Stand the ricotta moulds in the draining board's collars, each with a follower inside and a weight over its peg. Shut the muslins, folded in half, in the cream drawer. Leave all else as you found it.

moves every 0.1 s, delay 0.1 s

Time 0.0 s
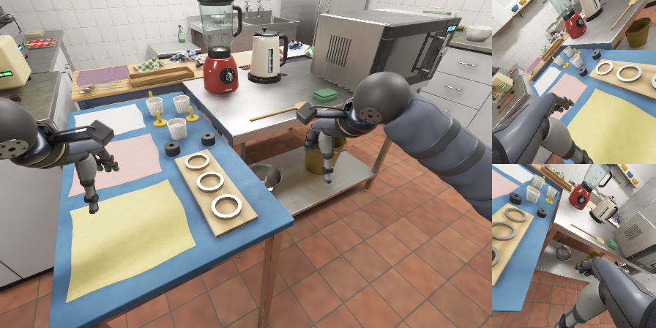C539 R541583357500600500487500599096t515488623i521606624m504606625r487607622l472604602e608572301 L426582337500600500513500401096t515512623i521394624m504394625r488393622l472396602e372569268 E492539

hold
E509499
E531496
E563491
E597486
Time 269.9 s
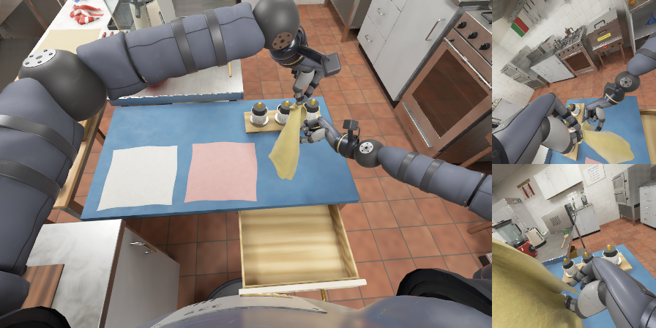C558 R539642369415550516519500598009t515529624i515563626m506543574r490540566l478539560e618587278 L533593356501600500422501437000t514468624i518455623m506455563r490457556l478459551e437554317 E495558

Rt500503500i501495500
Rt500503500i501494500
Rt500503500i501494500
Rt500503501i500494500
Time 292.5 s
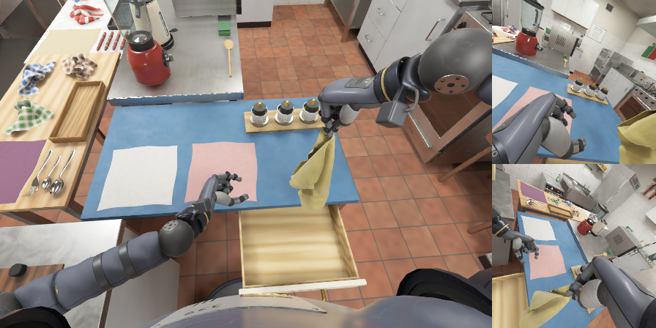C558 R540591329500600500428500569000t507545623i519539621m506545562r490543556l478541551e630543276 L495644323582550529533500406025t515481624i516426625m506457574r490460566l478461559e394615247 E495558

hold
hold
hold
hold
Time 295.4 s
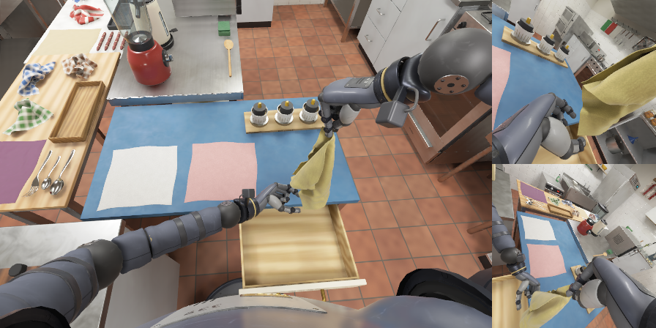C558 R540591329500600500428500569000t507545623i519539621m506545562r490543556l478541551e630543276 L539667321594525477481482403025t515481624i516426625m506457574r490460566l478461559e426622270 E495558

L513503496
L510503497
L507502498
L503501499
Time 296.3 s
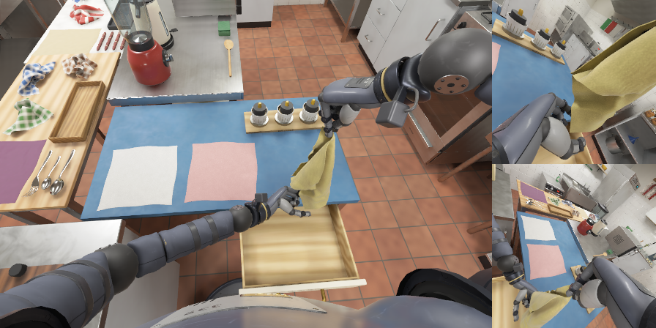C558 R540591329500600500428500569000t507546623i519539621m506545562r490543556l478541551e630543276 L546669319594525478482482403025t515481624i516426625m506457574r490460566l478461559e433623269 E495558

Lt500496500i500504500
Lt500496500i500505500
Li500505500
Lt500497500i500505500
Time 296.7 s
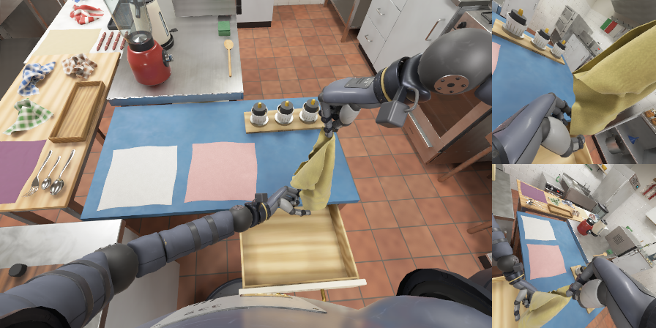C558 R540591329500600500428500569000t507546623i519539621m506545562r490543556l478541551e630543276 L546669319594525478482482403017t515475624i515431625m506457574r490460566l478461559e433623269 E495558

Lt500497500i500505500
Lt500497500i500505500
Lt500496500i500505500
Lt500496500i501505500
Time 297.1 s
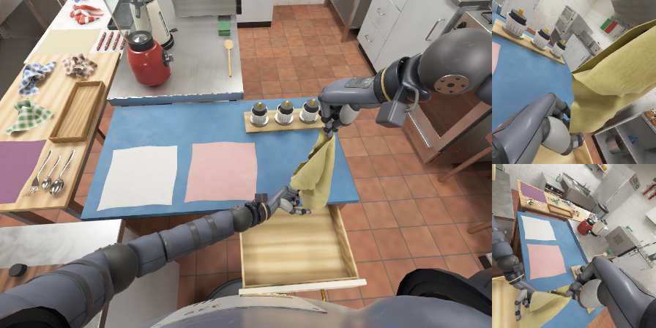C558 R540591329500600500428500569000t507546623i519539621m506545562r490543556l478541551e630543276 L546669319594525478482482403011t515472624i515436625m506457574r490460566l478461559e433623269 E495558

Lt500496500i501505500
Lt500496500i501505500
Lt500496500i500505500
Lt500496500i500505500
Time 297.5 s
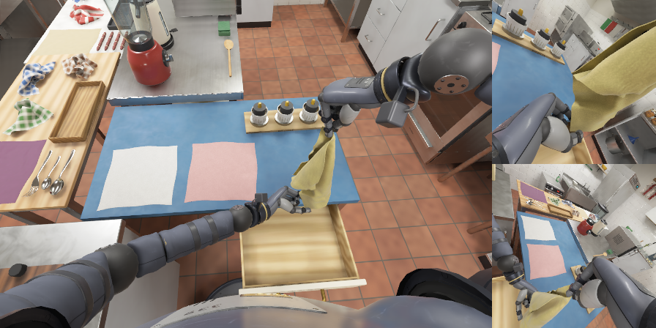C558 R540591329500600500428500569000t507546623i519539621m506545562r490543556l478541551e630543276 L546669319594525478482482403003t515468624i516443626m506457574r490460566l478461559e433623269 E495558

Lt500496500i501505499
Lt500496500i501506499
Lt500496500
Lt499495500i500504499
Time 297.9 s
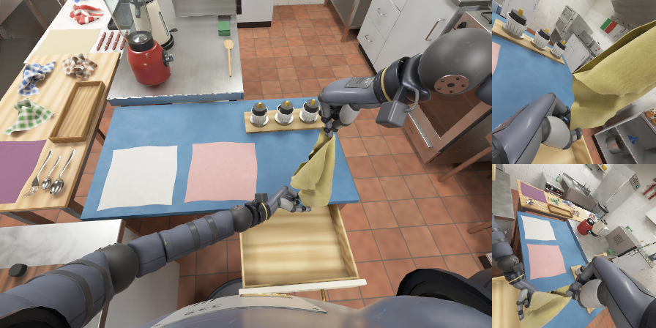C558 R540591329500600500428500569000t507546623i519539621m506545562r490543556l478541551e630543276 L546669319594525478482482403000t515463624i517448626m506457574r490460566l478461559e433623269 E495558

Lt500494500i501504499
Lt500493500
Lt500491499
Lt500493498
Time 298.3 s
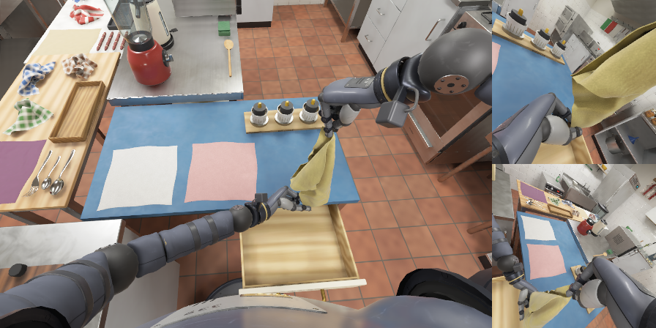C558 R540591329500600500428500569000t507546623i519539621m506545562r490543556l478541551e630543276 L546669319594525478482482403000t515462626i517448626m506457574r490460566l478461559e433623269 E495558

Lt501489496i501510497m500500498r500499498l501500498
Lt501488495i501513495m500500497r500500497
Lm500500497r500500497l501500497
Lm500500497r500500497
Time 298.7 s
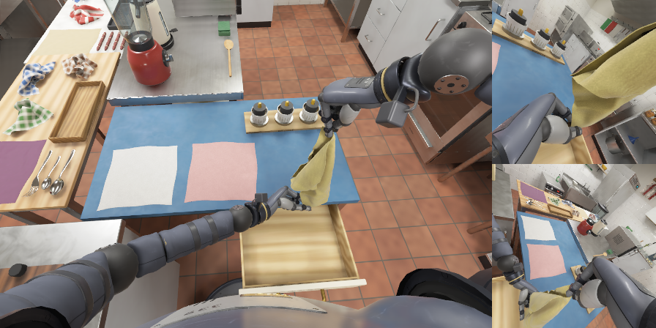C558 R540591329500600500428500569000t507546623i519539621m506545562r490543556l478541551e630543276 L546669319594525478482482403000t515461626i516448626m506456572r490460564l479461558e433623269 E495558

Li502511496m500500497r500500497l501500498
Lm500500497r500500497l500500498
Lm500500497r500500497l500500498
Lm500500497r500500497l500500498
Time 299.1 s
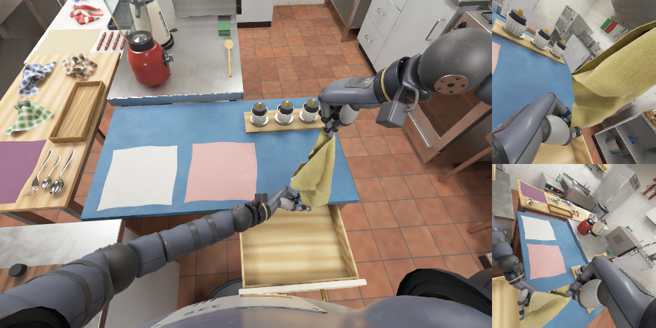C558 R540591329500600500428500569000t507546623i519539621m506545562r490543556l478541551e630543276 L546669319594525478482482403000t515462625i517448626m506456568r490460561l479461555e433623269 E495558

Lm500500497r500499497l500499498
Lm500500497l500499498
Ri500498499 Lm500499498
Lm500499498r499499499l500499499
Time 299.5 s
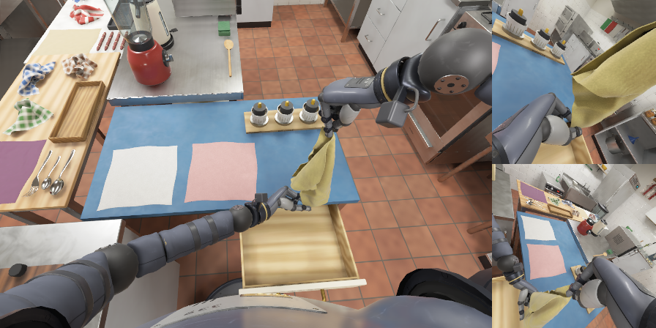C558 R540591329500600500428500569000t507546623i519539621m506545562r490543556l478541551e630543276 L546669319594525478482482403000t515462625i517448626m506456565r491459557l479460552e433623269 E495558

hold
L499499500r499499499l500499499
R502501500 L495498500501500502500r500498499
R505501500500501500500 L490497500502500504500
R507502500 L484495501502500505500
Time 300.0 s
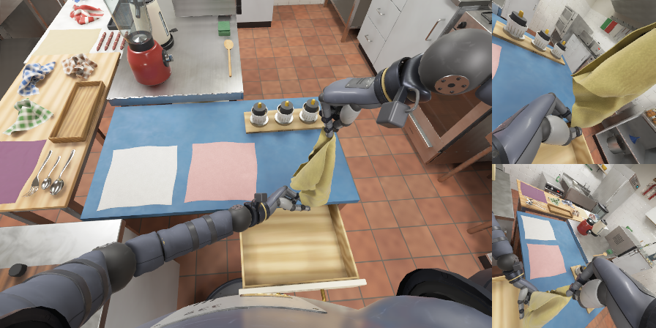C558 R541592329500600500428500569000t507546623i519539621m506545562r490543556l478541551e630543276 L544668319594527478482483403000t515462625i517448626m506455563r490457556l478459551e432623269 E495558

R507503500500502500500 L481493501502500506500
R509504501500502500500 L478491501503500507500
R510504501500502500500 L478491500503500508500e473481519
R511505501500503500500 L479491501503500508500
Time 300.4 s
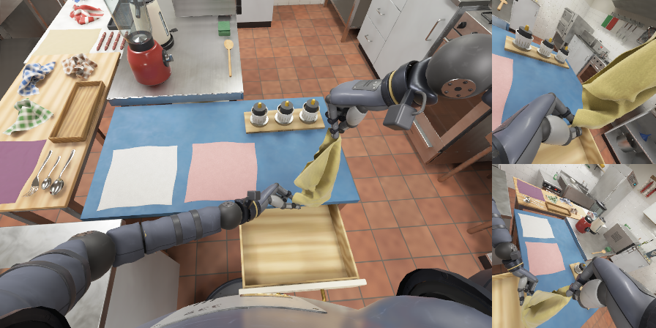C558 R545593329500600500430500571000t507546623i519539621m506545562r490543556l478541551e631544272 L536665320591537479484485402000t515462625i517448626m506455563r490457556l478459551e422619274 E495558

R512506501500503500500 L480490501503500508500
R512506501500503500500 L480490501502500508500
R511506500500503500500 L480489501502500509500
R511506500500503500500 L480489501503500509500
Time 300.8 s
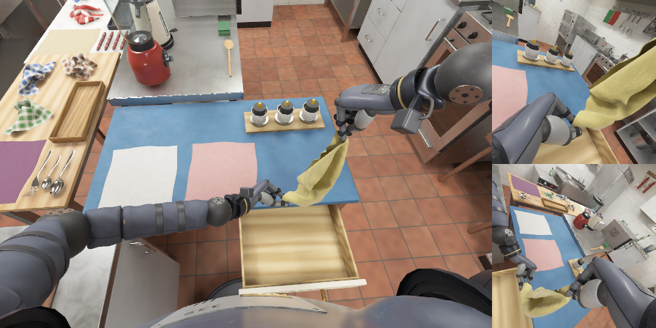C558 R550595330500600500433500574000t507546623i519539621m506545562r490543556l478541551e633546268 L527662321585549482486487402000t515462625i517448626m506455563r490457556l478459551e412610282 E495558

R511507501500503499500 L481488501503500508500
R511508501500503499500 L482488501502500508500
R510508501500503500500 L482488501502499509500
R510508501500503500500 L482487501503499509500e489474515
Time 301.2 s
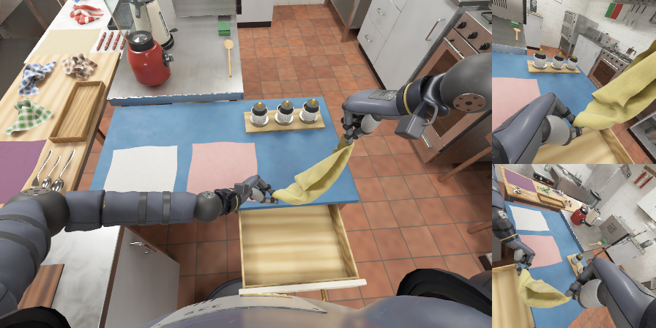C558 R554599330500600500436501577000t507546623i519539621m506545562r490543556l478541551e634547264 L519657321579560484489489401000t515461625i517448626m506455563r490457556l478459551e405600288 E495558

R510509500500503500500 L482486501503500509500e490474514
R508510500500503500500 L483486502502500509500e491474513
R508510501500503500500 L484486502502499509500
R507510501501503500500 L485485501502499509500
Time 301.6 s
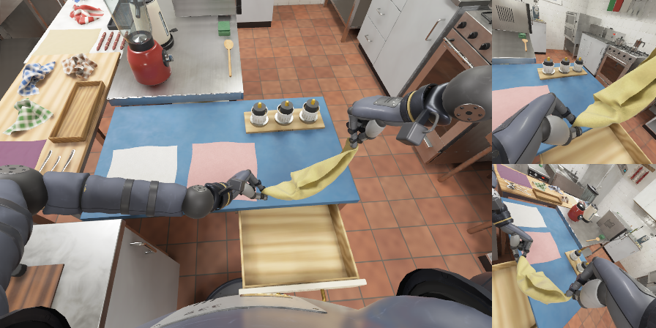C558 R558603330500600500440501580000t507546623i519539621m506545562r490543556l478541551e635548261 L511652322570570488491492401000t515461625i517448626m506455563r490457556l478459551e401589294 E495558

R506511500500503500500 L485485501502500510500
R505512499500503500500 L486484502502500510500
R505512500500503500500 L487483502502499510500
R505512500500503500500 L489483502502499510500e501476511
